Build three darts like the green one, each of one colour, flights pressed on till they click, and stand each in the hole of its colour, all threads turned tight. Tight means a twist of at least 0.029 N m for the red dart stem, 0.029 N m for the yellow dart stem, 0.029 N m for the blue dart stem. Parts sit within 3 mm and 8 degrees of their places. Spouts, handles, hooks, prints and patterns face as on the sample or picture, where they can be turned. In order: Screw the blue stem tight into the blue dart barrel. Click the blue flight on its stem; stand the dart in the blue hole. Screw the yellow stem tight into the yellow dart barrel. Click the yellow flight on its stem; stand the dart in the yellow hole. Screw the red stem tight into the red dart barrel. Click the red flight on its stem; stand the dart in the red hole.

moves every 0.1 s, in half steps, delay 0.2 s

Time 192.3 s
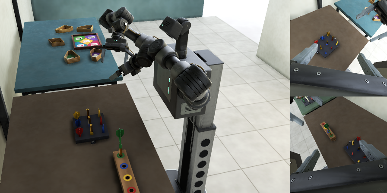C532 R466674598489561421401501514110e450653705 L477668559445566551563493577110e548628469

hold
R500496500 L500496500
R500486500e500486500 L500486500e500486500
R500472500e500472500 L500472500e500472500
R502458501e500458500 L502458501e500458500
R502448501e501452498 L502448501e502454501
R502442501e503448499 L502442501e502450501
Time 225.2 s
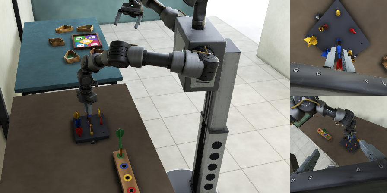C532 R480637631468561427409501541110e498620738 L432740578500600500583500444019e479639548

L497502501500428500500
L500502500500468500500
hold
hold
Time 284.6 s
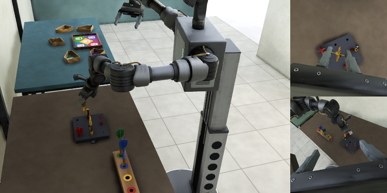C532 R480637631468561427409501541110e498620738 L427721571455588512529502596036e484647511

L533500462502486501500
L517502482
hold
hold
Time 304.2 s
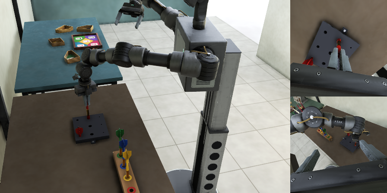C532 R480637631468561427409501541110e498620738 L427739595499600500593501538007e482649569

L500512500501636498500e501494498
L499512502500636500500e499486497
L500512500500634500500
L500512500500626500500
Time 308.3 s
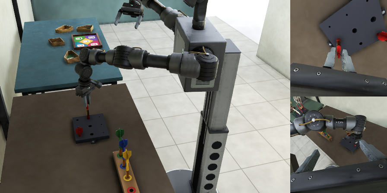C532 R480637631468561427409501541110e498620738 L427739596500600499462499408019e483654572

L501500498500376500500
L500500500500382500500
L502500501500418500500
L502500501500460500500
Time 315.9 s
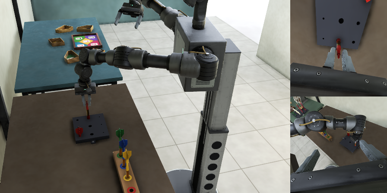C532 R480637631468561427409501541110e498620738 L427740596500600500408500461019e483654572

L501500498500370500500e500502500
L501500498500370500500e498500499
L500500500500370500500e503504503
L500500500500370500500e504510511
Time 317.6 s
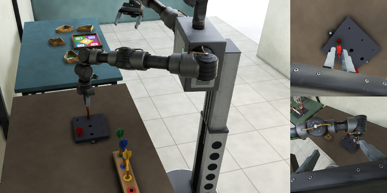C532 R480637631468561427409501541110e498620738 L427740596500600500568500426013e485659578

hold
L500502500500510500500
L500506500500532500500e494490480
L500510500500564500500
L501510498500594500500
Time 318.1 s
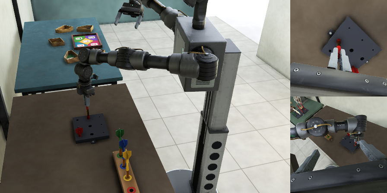C532 R480637631468561427409501541110e498620738 L427740596500600500566500425007e485659578

L500510500501616498500
L498510499501626498500
L499510502501628498500
L500510500500628500500
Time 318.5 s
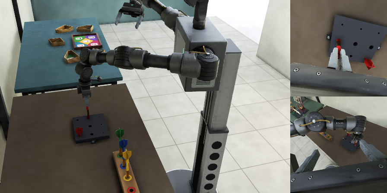C532 R481636631468561427409501541110e498620738 L427740595500600500517500401007e483654572

L500510500500628500500e496492494
L500510500500628500500e499504497
L500510500501628498500e499508502
L500510500501628498500e500502500
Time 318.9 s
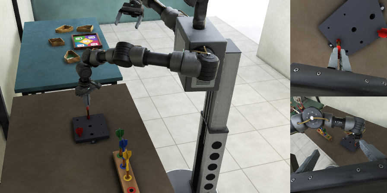C532 R480636631468561427409501541110e498620738 L427740595500600500436499423007e482649570

L499510502500630500500e503504499
L499510502500628500500e500506500
L500510500500628500500e498508499
L500510500501628498500e500506500
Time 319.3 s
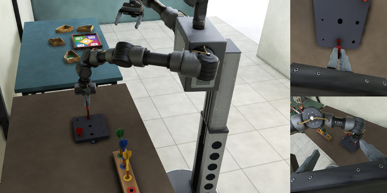C532 R480636631468561427409501541110e498620738 L427740595500600500400500498007e482649570

L499510502503628499500e499504497
L501510503501628498500e502506501
L501510503500628500500e500506500
L501510503500628500500e500506500
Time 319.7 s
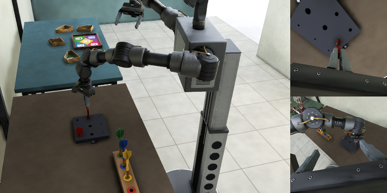C532 R480636631468561427409501541110e498620738 L427740595500600500441500580007e482649570

L500510500503628499500e497508497
L500510500501628498500e500506500
L502510501501628498500e500504500
L502510501500628500500e501504498
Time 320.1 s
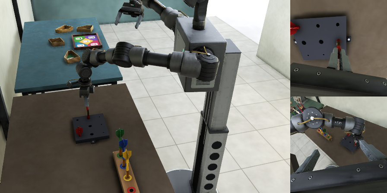C532 R480636631468561427409501541110e498620737 L427740595500600499511501599007e482650570

L502510501501630498500e500508500
L502512501501628498500e502508501
L502512501501628498500e499506502
L500514500500630500500e500508500
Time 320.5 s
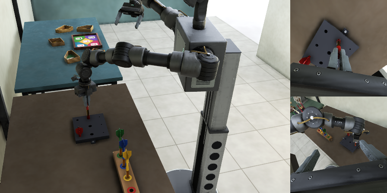C532 R480637631468561427409501541110e498620738 L427740595500600500588500548007e482650569

L502516501501628498500e502506501
L500516500501626498500e503500499
L500518500501628498500e496492498
L500518500500628500500e502486496
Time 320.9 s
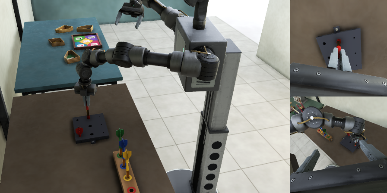C532 R481636631468561427409501541110e498620738 L427740596500600500594500465007e482649569

L500520500500606500500e503492499
L500520500501564498500
hold
hold
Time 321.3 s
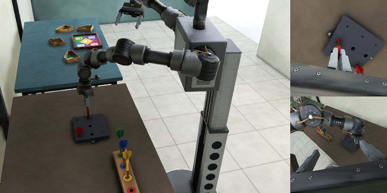C532 R481636631468561427409501541110e498620738 L427740595499600500544500410007e482645569

hold
L500510500500500500512
L500502500500492500500
L500500500500454500500
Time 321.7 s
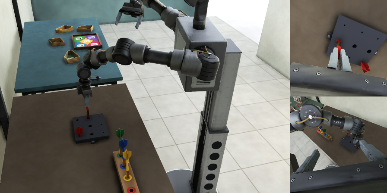C532 R481636631468561427409501541110e498620738 L427740595500600500540500408007e482645569

L498496499500410500500
L502496501500382500500
L502496501500374500500
L502500501500374500500
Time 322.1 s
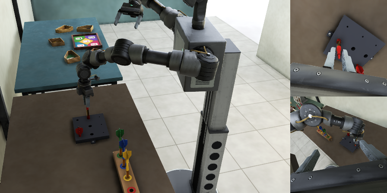C532 R480637631468561427409501541110e498620738 L426740595500600500572500430019e482647569

L500500500500374500500
L500502500500376500500
L500500500500376500500e506524516
L500500500500376500500e504514511
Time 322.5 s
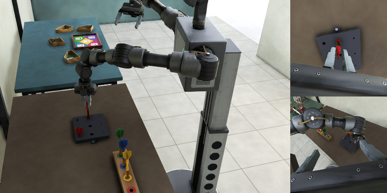C532 R480636631468561427409501541110e498620738 L427740596500600500600500509019e482653571

L501500498500374500500e500506504
L501500498500376500500e501502498
L500500500500374500500e498498499
L500500500500374500500e497500501
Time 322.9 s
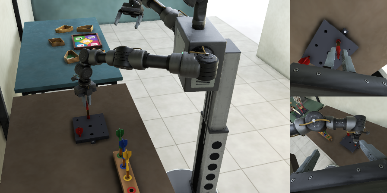C532 R480637631468561427409501541110e498620738 L427740596500600500568500573019e483655572

L500500500498384499500e503496503
L500500500500422500500
L500500500500466500500
hold
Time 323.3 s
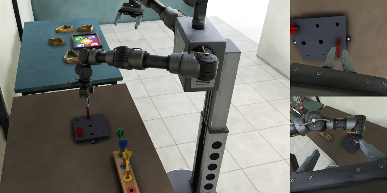C532 R480637631468561427409501541110e498620738 L427740596500600500492500600019e483655572

L501500498
hold
hold
L500500500500500500481
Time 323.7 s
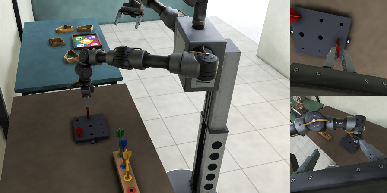C532 R480637631468561427409501541110e498620738 L427740596500600500477500597019e483655572

hold
hold
hold
hold
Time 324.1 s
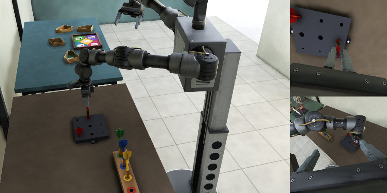C532 R480637631468561427409501541110e498620738 L427740596500600500477500597008e483655572

hold
L500502500500514500500
L500508500500536500500
L500510500500564500500
L500510500500590500500
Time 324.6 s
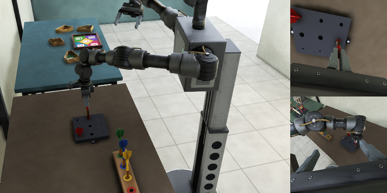C532 R480637631468561427409501541110e498620738 L427740596500600500482500598007e483654572

L500510500500610500500
L500510500500618500500e497482488
L501510498500618500500e497498492
L500510500501616498500e502508501
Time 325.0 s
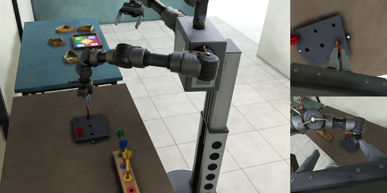C532 R481636631468561427409501541110e498620738 L427740596500600500533500594007e482651570

L500510500500616500500e501508498
L500512500500618500500e500506500
L500514500500618500500e500506500
L500514500500618500500e500510500
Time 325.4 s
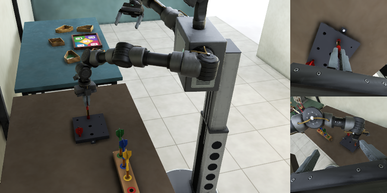C532 R480637631468561427409501541110e498620738 L427740595500600500590500543007e482650569

L500516500500618500500e501506498
L500516500501618498500
L500518500500620500500
L500520500500620500500
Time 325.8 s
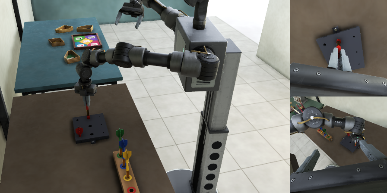C532 R481636631468561427409501541110e498620738 L427740596499600500595501467007e482650569

L500520500500594500500
L500520500501552498500
hold
hold
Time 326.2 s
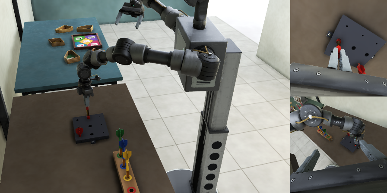C532 R481636631468561427409501541110e498620738 L427740595499600500547500412007e482645569

hold
L500510500500502500540
L500502500500498500540
L500500500501478498540
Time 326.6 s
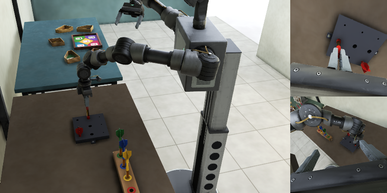C532 R481636631468561427409501541110e498620738 L427740595500600500540500408007e482644569

L498500499500450500540
L500498500500418500526
L503492499500396500500e500528500
L503464499500400500500
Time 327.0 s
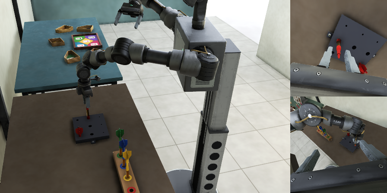C532 R480637631468561427409501541110e498620738 L426740595500600500558500419048e482646569

L502438496500414500500
L496430480498422504500
L496446461499416506500
L495466438500406513500
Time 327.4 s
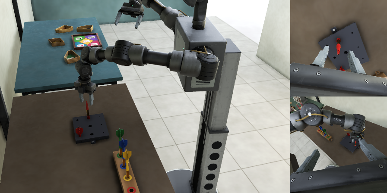C532 R480636631468561427409501541110e498620738 L427734595500600500593501464053e482645568

L491480423502398521500
L488490415504394526500
L488496415507394528500
L488502417513396530500
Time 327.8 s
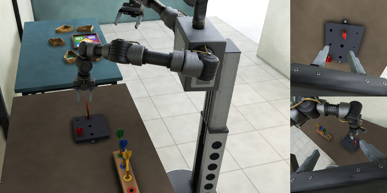C532 R480636631468561427409501541110e498620738 L425726585491600498596509525053e479640552

L489508420516398532500
L489520424520398533500
L491534430524398533500
L492550441527404532500
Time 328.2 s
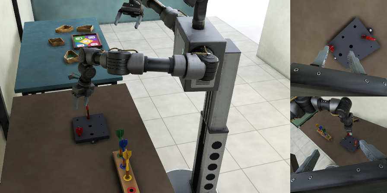C532 R480637631468561427409501541110e498620738 L423726569475596493554520582053e480642531

L492560455530412531500
L495564473522436523500
L497560488515460516500
L499548497506482507500
